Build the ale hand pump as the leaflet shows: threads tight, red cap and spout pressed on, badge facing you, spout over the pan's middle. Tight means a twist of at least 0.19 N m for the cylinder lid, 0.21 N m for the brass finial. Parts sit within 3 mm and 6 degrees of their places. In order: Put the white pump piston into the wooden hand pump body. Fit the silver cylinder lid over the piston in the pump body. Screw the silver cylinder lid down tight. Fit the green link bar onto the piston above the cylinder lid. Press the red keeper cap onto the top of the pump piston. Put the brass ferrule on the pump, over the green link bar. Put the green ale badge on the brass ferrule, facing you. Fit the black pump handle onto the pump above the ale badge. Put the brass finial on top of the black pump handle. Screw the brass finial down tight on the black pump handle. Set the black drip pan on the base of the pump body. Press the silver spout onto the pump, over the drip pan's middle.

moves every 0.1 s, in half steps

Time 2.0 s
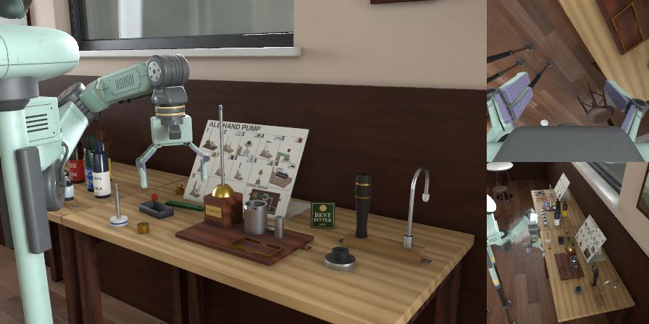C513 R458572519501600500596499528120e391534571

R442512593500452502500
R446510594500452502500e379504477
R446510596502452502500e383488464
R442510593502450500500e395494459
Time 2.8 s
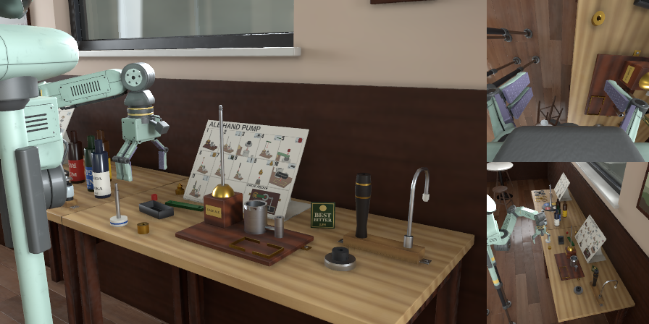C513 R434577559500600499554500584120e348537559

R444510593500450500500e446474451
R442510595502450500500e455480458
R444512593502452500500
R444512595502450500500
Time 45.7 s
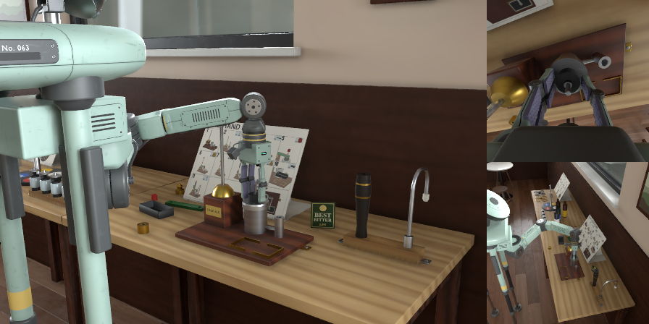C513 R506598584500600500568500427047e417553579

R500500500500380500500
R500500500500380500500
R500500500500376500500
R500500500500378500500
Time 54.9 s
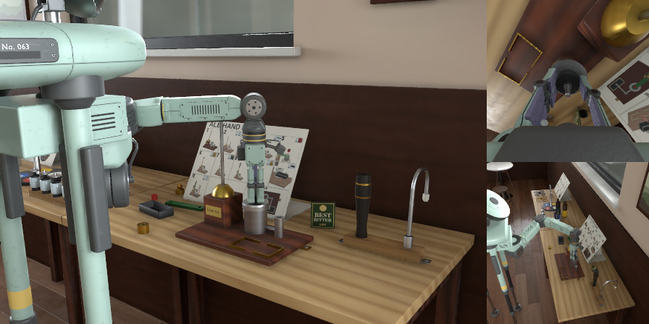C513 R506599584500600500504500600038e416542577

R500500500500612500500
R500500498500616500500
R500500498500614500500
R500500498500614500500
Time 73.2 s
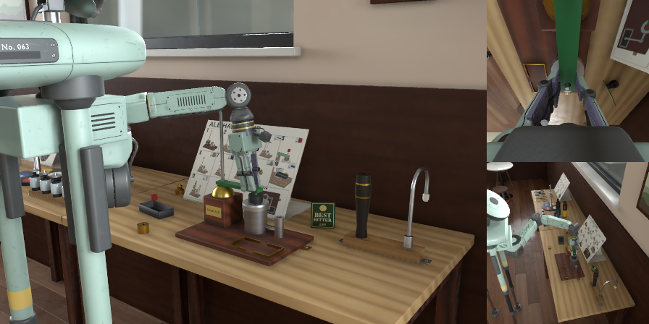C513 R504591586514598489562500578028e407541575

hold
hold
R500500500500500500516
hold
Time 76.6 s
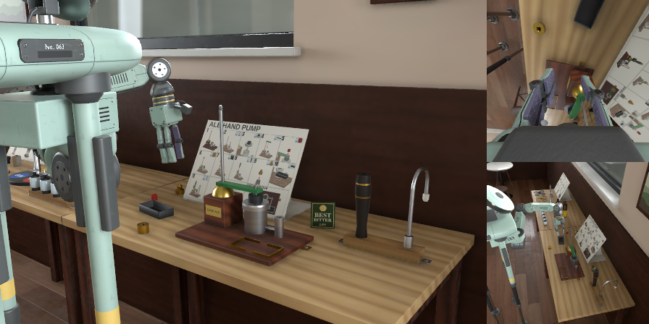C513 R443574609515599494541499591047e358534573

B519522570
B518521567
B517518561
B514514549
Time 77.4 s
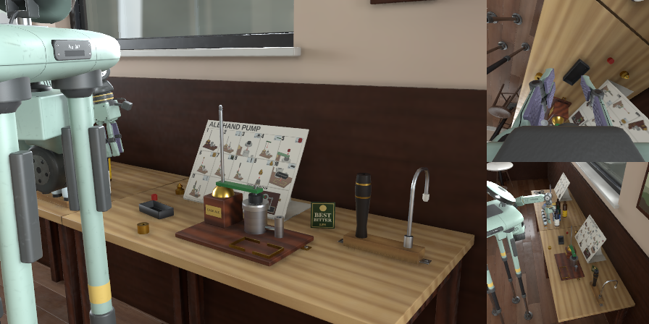C513 R398574630517599497517500598047e321534575

hold
hold
hold
R503506506
R507512515500500502500
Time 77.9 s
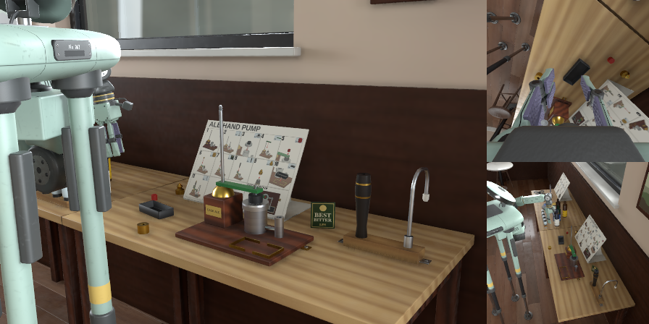C513 R399575631516599498518499598047e321534575

R514522525
R519530538502500504500
R526542550501498506500
R531550561501498506500
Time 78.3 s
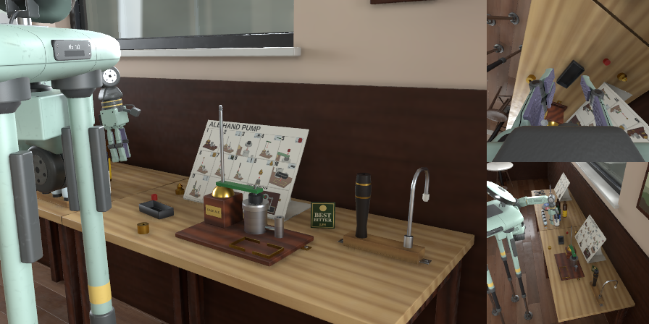C513 R402581638513599498517500599047e326535582

R534558569501498508500
R538562574503498508500
R540562576503500508500
R538560576503500508500
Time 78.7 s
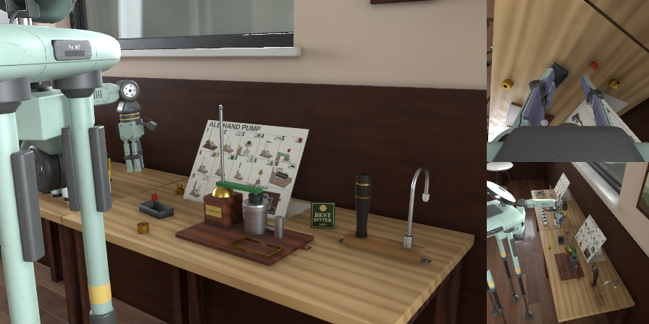C513 R410594654508600498516501599047e337539595

R536560571503498508500
R532556565503498508500
R527546557503498506500
R522536546504500504500
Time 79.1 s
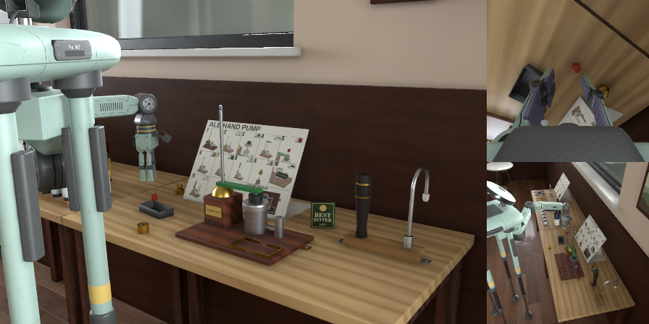C513 R417605668502600499515501599047e351544606

R515524531
R510516519502500502500
R505506508
hold
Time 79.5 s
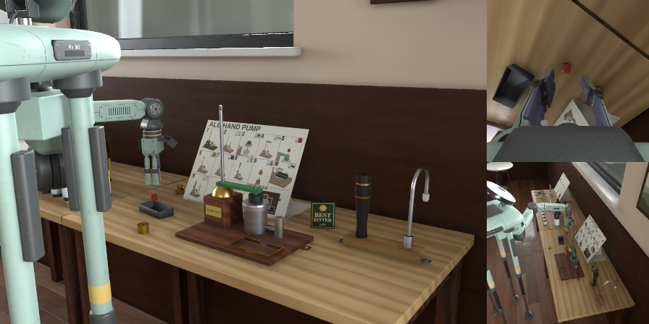C513 R419609672500600500516500599047e356546609

hold
hold
hold
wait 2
R498506500
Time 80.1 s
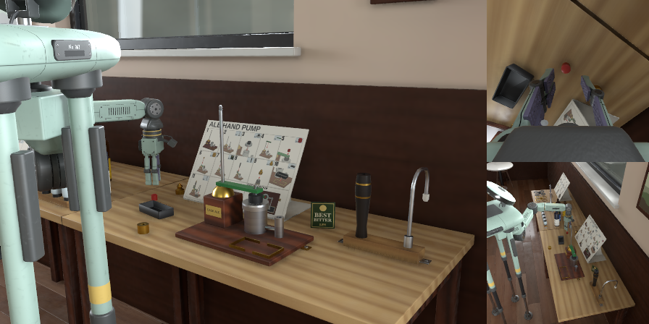C513 R419609672500600500516500599047e355546608

R498514500
R496528498
R494536495
R494542497
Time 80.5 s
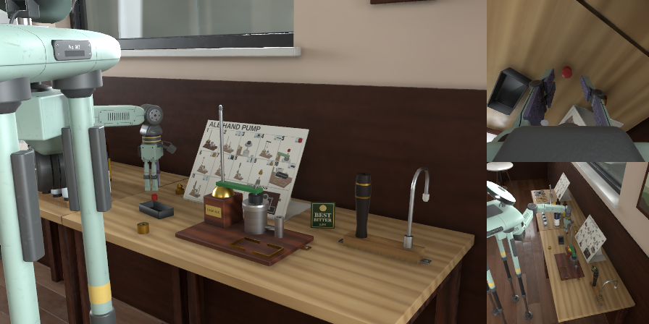C513 R418615672500600500516500599047e354549608

R496542498
R498538498
R498530500
R500520500
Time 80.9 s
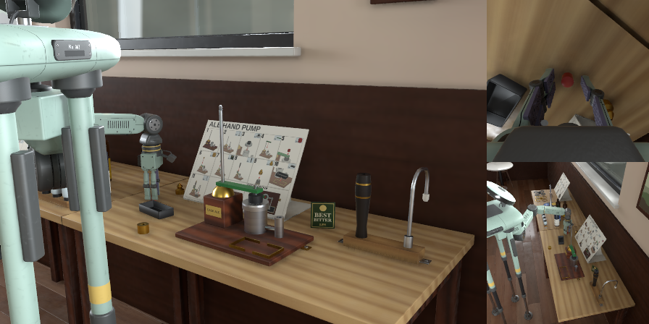C513 R418623672500600500516500599047e354552609

R500512500
R500506500
hold
R500500500500500500466
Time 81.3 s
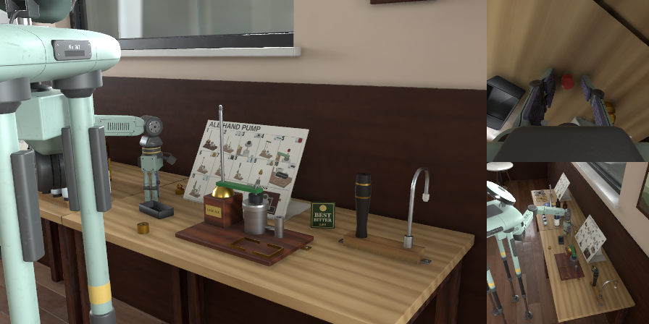C513 R418624672500600500516500599047e354553609

hold
hold
hold
hold
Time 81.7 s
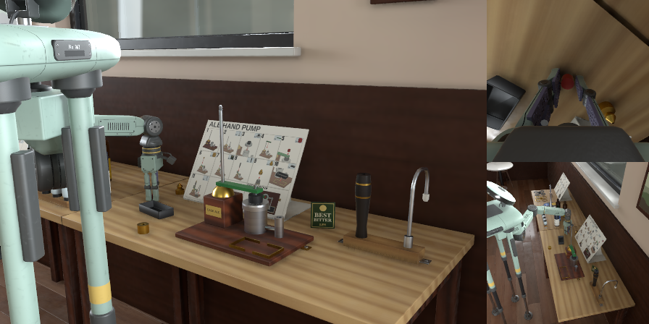C513 R418624672500600500516500599023e354553609

hold
hold
hold
hold
R500500500500500500490
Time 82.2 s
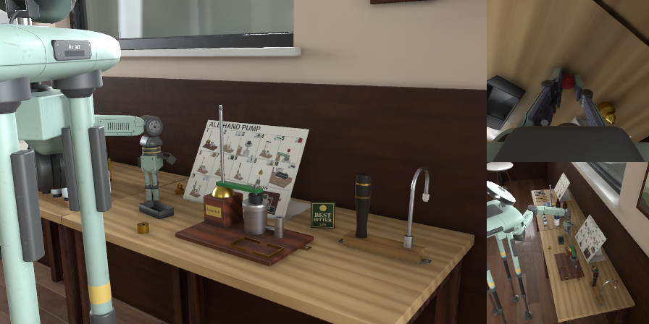C513 R418624672500600500516500599020e354553609

hold
hold
hold
hold
R500494500
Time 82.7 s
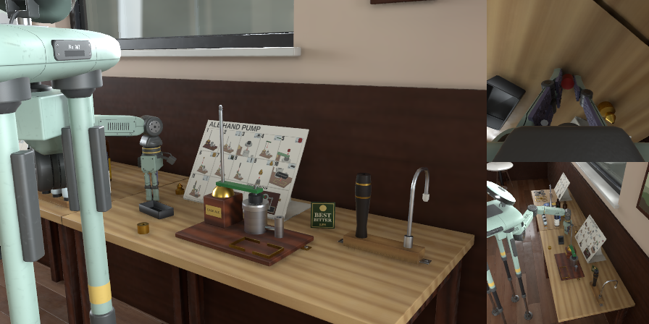C513 R418624672500600500516500599020e354553609

R500488500
R500478500
R500470498
R498462496
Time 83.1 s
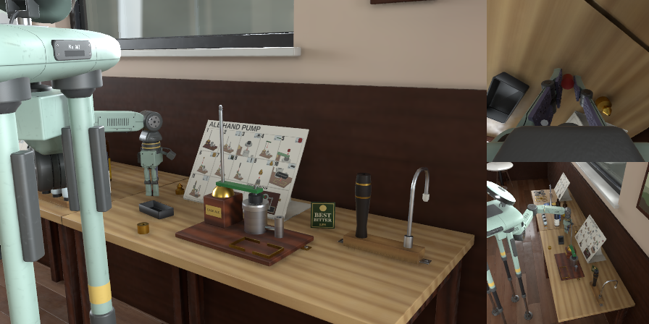C513 R418619671500600500516500599020e353551608

R497454492
R492456477
R489462461
R481470440
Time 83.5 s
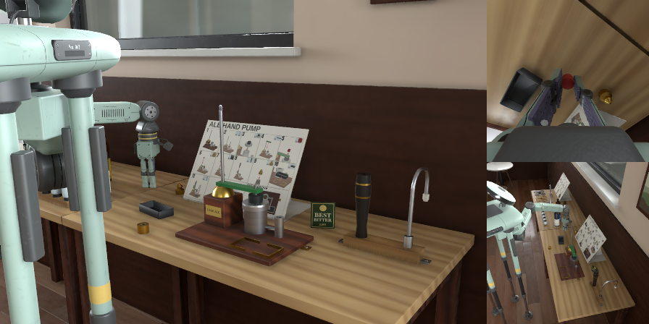C513 R416610665500600501516499599020e350546606

R477478424
R470484409
R468490401
R469492395
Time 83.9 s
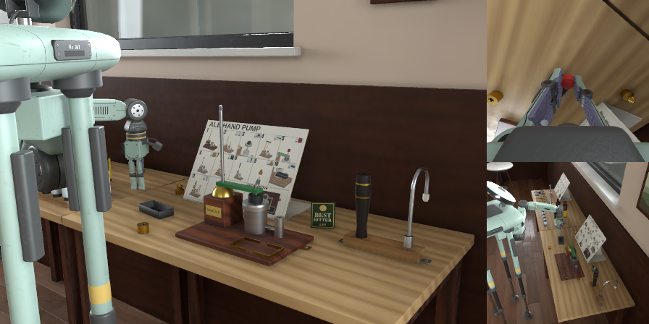C513 R410607646500600501516499599020e337541596

R471492395
R481490400
R495488401
R516486407
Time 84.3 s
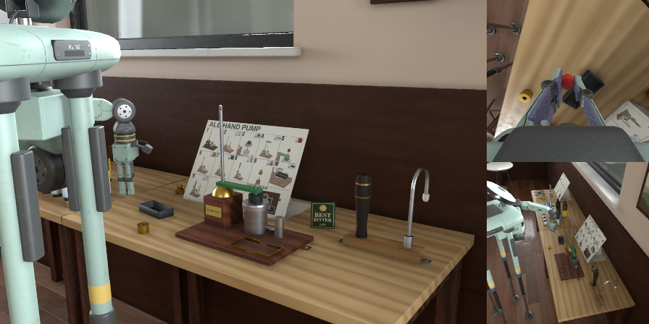C513 R407604624500600501515499599020e327538585

R536484413
R553482418
R567478420
R577478420e545490542
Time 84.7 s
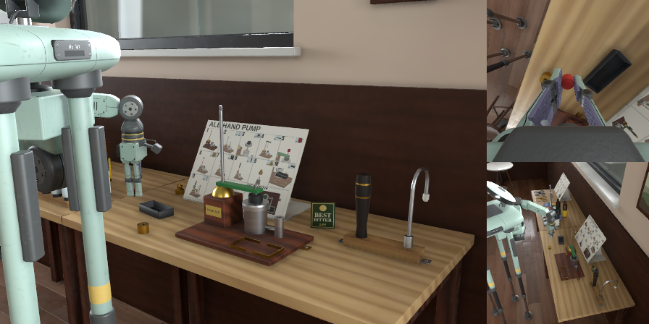C513 R419600607500600501515499599020e330532586

R579478423e553508555
R577480424e562500554
R575480424e572498554
R577478424e583502557
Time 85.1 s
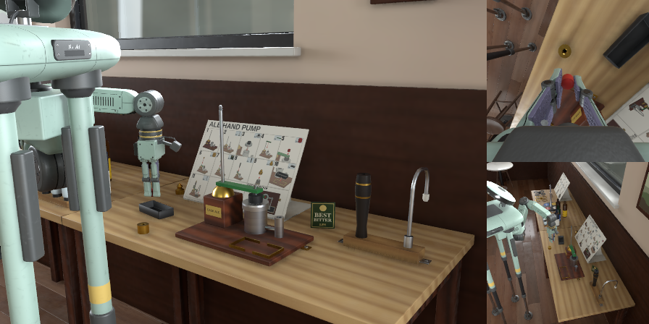C513 R435596591500600500515500599020e343532597

R577478424e594496552
R577478424e604502551
R577478424e611494542
R576480430e615498534
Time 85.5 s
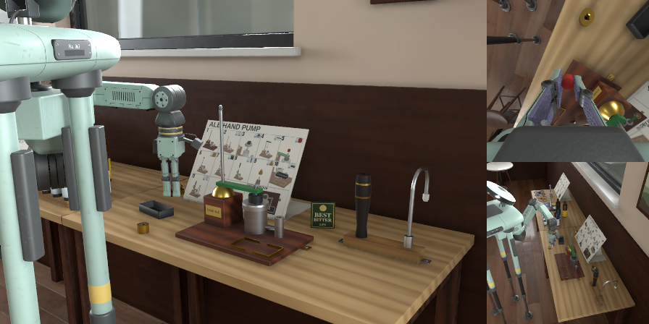C513 R452591575500600500515500599020e365531608

R578480436e618504528
R580480453e609498516
R585482473
R587486497e586492499
